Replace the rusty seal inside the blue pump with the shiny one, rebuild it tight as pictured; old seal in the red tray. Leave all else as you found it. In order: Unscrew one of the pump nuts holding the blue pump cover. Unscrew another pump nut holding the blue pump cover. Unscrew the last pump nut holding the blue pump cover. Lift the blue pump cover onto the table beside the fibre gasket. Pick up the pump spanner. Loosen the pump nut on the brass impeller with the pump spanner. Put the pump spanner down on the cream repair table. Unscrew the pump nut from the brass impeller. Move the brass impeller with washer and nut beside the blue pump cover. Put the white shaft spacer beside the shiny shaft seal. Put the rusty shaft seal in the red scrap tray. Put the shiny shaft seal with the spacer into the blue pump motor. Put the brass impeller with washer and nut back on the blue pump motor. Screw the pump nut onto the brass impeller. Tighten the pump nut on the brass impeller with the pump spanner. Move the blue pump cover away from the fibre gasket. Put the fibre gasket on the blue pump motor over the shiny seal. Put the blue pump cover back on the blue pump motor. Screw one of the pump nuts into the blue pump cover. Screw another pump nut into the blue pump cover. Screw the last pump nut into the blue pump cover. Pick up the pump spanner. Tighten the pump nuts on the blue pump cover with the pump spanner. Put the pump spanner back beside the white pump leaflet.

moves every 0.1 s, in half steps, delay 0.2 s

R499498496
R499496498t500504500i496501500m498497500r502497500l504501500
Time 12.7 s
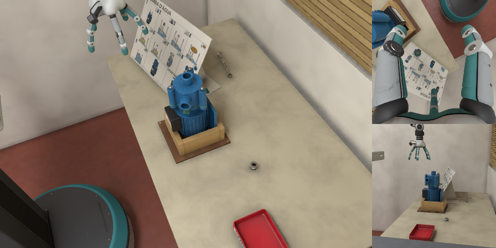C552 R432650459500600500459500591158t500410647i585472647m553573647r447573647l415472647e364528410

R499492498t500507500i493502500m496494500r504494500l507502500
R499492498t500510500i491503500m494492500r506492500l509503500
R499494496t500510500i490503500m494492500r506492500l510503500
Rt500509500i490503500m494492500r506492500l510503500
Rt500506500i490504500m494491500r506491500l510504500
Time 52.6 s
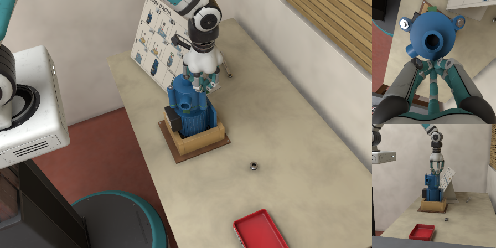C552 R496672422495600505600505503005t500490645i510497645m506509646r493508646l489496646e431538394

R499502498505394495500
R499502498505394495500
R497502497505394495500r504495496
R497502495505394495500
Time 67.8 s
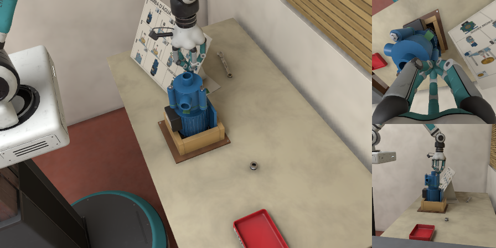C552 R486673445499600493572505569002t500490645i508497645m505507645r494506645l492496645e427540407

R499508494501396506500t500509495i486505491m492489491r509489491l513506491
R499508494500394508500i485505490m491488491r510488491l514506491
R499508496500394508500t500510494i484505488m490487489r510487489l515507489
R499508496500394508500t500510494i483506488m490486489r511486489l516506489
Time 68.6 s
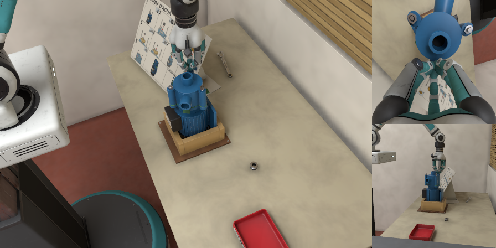C552 R486673445499600493432504573001t500492644i509497646m505507645r495507645l492497645e427540407

R499510496500394508500t500513491i478508482m486481483r514481483l522507483
R499510496500396508500t500514491i477508482m485481482r514480482l523507483
R499510496501402506500t500498501i497501498m499498499r500498499l502500499
R499510496501438504500t500507496i484505489m491487490r509487490l515503491
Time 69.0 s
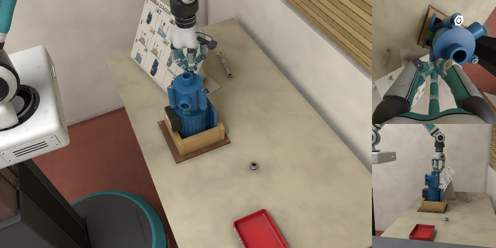C552 R486673444499600493400500504001t500493644i508497646m505507645r496508645l491498645e427539407

R499510496500476502500t500516489i472508478m484477479r516477479l526507480
Rt500519486i469509474m482475475r517475475l530508476
Rt500519486i469510474m481474474r518474474l530508475
R500498498t500520485i468510472m481474473r518473473l531508474
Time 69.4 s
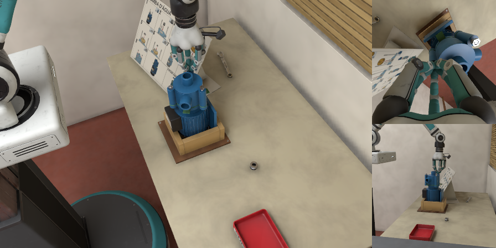C552 R486673444499600493409497459001t500493644i508497645m505507645r496508645l491498645e427539407

Rm481474472l531508473
R500500498
hold
R499498498
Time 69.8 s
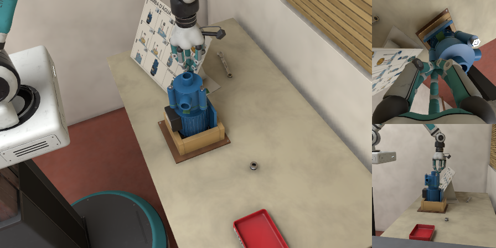C552 R486673444499600493409496459000t500493644i509497646m505507645r496508645l491498645e427539407

hold
Rt500519485l530509473
Ri469511472m482474473r517473473
Rl529509474
Rt500515488i474510477m485477477r514476477l525507478
Rt500505495i487506489m494488489r505487489l512503490
Rt500493501i504501499m503501499r495501499l496499500
Rt500490503i509500502m505506502r493505502l491497502
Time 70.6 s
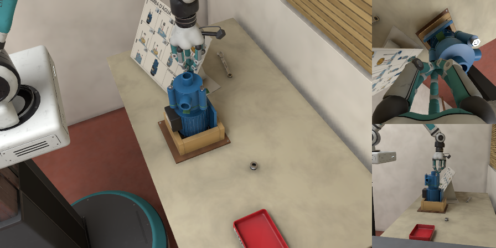C552 R486673444499600493409496459000t500494643i509497646m506507645r496507645l491498645e427539407

R499498496i508500502m504505502
R499494496t500494502r496503502l493499502
R499494496500526498500t500501501i499500501m499499501r500499501l500500501
R499496498501568496500i497500500r502499500
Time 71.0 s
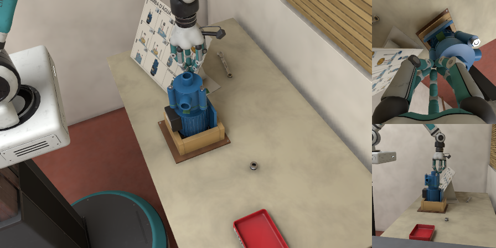C552 R486673444499600493409496459014t500484645i516497647m509511646r490511646l484495646e427539407

R499498498499596494500t500503500l503501500
R499498498499604494500t500500499i497500499m498499499l501500499
R499498498499604494500t500506496i488503493m493490493r507491494l510503494
R499498498498604493500t500502501i498500500m499500500r501499500l502500500
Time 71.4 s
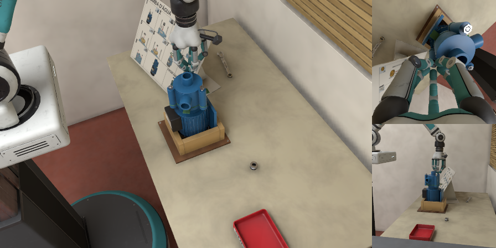C552 R486672444499600493400499500012t500485646i515497647m509511647r490511647l484495647e427539407

R499498498498604493500t500503499i493502496m496494497r504495497l506501497
R499498498500604492500
R499498496500604492500t500500501i501500501m501501501r500501501l499500501
R499498496499604494500t500499501i500501500m501500500r500501500l498500501
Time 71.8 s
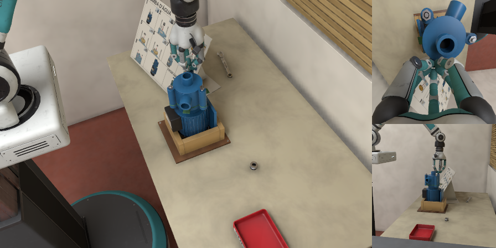C552 R486672444499600493429504570007t500488646i512496646m506509646r492509646l487496645e427539407

R499498498499606494500t500501500i498502499m499498499r502499499l501501500
R499498498499606494500t500501500i501500500m501501500r500501500l500500501
R499498498499604494500t500502499i497501498m499498498r502499499l502501499
R499498498498604493500t500508496i488504493m493491493r507491494l510504494
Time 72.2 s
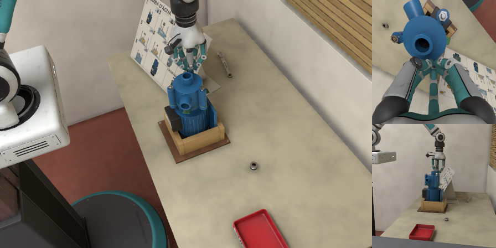C552 R486672444499600493499507600008t500487646i512496646m506509646r492509646l487495646e426539406

R499498498498604493500t500512493i481506488m489485489r511485489l517506489
R499500498500604492500t500509495i485505491m492488492r509489492l513504492
R500500498500604492500t500501499i496502498m498497498r503498498l503501498
R499498496499604494500t500497502i504500502m503503502r498504502l498500502
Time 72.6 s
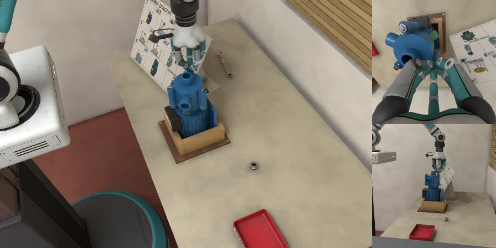C552 R486672444499600493570506572002t500490645i509497645m505507644r494507645l490496644e427539407

R499498498499604494500m504503502r498503502l498500502
R499498498499604494500m503502501
R499498498500604492500
R499498496500604492500
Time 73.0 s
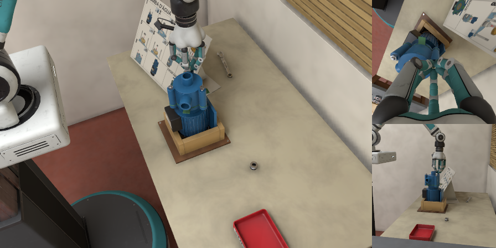C552 R486672444499600493600501502008t500488646i512496647m507510646r492510646l487496646e427539407

R499498498499604494500
R499498498499604494500i499500500
R499498498498604493500
R499498498498604493500m500499500
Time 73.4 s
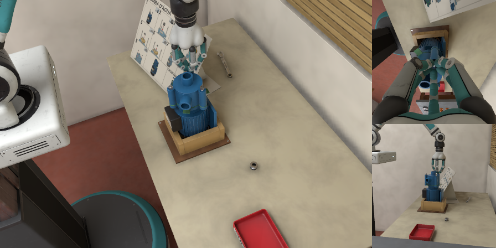C552 R486672444499600493573496431010t500487647i513497647m509511646r492510647l487496647e427539406

R499498498500604492500r501500500
R499498498500604492500m499499500
R499498496499604494500
R499498498499604494500
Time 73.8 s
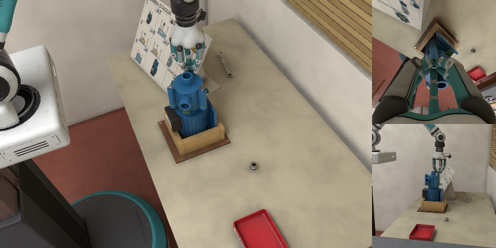C552 R486672444499600493504493400010t500487647i513496647m509511647r492510647l487496647e427539407

R499498498499574494500
R499498498499532498500
hold
hold
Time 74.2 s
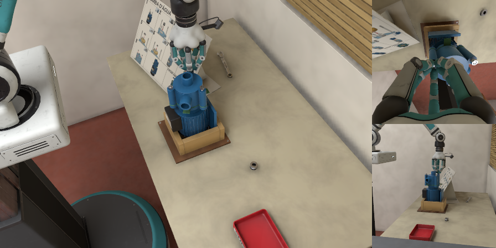C552 R486672444499600493439494421010t500487647i513496647m508510647r492510647l487496647e426539406

R499506498
R499514498500492500500
R499512498501456502500
R499504496501418504500
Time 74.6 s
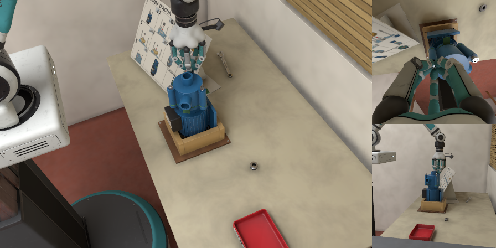C552 R486673444499600493436494423010t500487647i513496647m508510647r492510647l487496647e427539407

R499502496502398507500l501501500
R499502496502394509500i498500499m499499500l502501500
R499502496501394506500r502499499
R499502498501394506500t500502499i498499499
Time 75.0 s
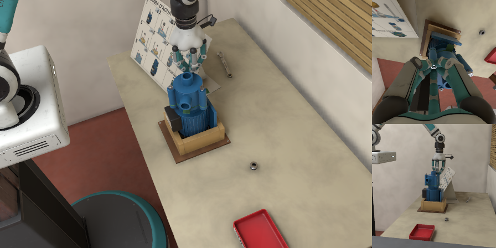C552 R486674444499600493481493402011t500486647i513497647m508511647r491511647l487495647e427540407

R497502497502394507500i498499499l503502498
R499500496502394509500t500503499m500498499l503502498
R499500496500394508500r503500499l503502498
R499502496501394506500i497499498l503502498
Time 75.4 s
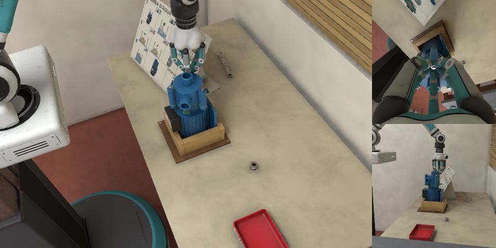C552 R486674445499600493556495417011t500486647i513497647m507512647r491510647l487495648e427540407

R499502496502394507500t500503498m500497498l503503498
R499500496502394507500i496499498r503499499
R499500498500394508500t500503498
R499500498500394508500i495499499m499496499l503503499
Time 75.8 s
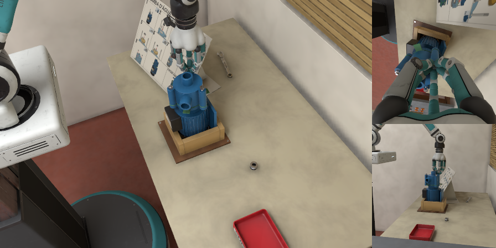C552 R486674444499600493598499480010t500487647i514496647m507511647r492510647l488495647e427540407

R499500496502394507500l502503499
R499500496502394507500
R499502498501394506500t500504498i495500498
R499502498500394508500
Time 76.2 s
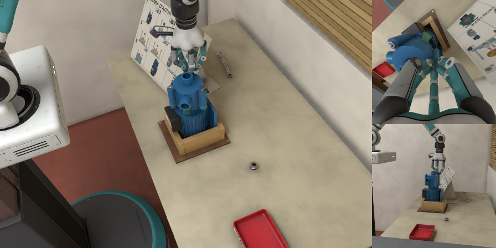C552 R486674444499600493584505555010t500487647i513495647m507511647r493511647l488496647e427540407

R499500498502394509500i494501497m499496498r502498499
R499502496502394507500
R499502496501394506500t500505498l503502498
R499500498501392506500m499495498
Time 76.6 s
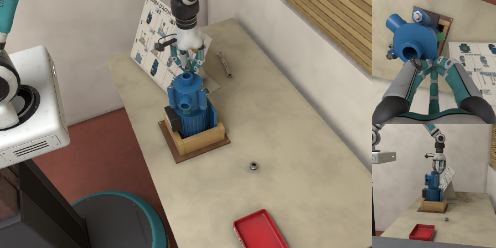C552 R486674444499600493521507598010t500487647i513495647m507511647r493511647l488496647e428540407

R499502498501392506500m499495498r503498499
R499502496501394506500i493500497
R499500498500394508500
R499502498502394509500r503497498l504502498
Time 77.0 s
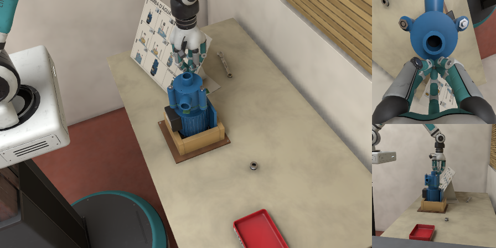C552 R486674444499600493445505584010t500487647i513496647m508511647r492511647l488496647e427540407

R499502496502394507500
R499502496502394507500
R499502498501394506500i493500496m498494497
R499502498501404506500
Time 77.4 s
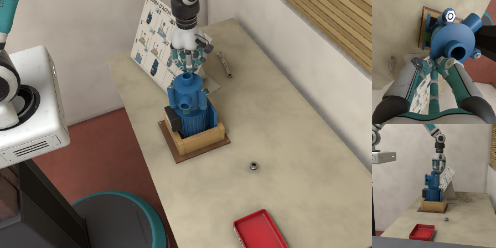C552 R487674444499600493402500521010t500487647i513496647m508511647r493511647l488497647e428540407

R499502498501442504500l504501498
R499500496501478502500
Ri492500497m498493497
Rt500505497r503497497
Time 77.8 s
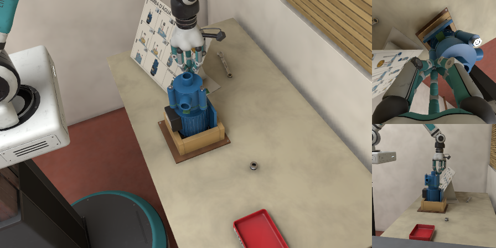C552 R487674444499600493409496460010t500487647i513496647m508511647r492511647l488497647e428540407

Ri492501496
R499492498i492501496r503496497
R499484498500510498500m498493496
R499486498499548496500
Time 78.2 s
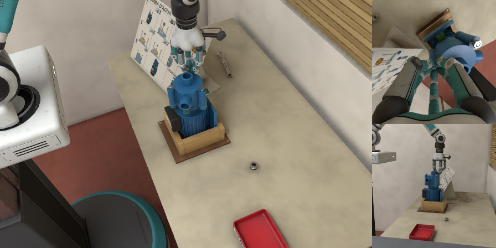C552 R487674444498600493410496457010t500487647i512496647m508511647r492511647l488496647e428540407

R497494495499586494500t500501499i498501499m498496498r502498499l502501499
R499498498499604494500t500499500i501501500m500501500r500500501l500499500
R499498498499606494500t500499501m500502501r499501501
R499498498498606493500i501500500l499500500
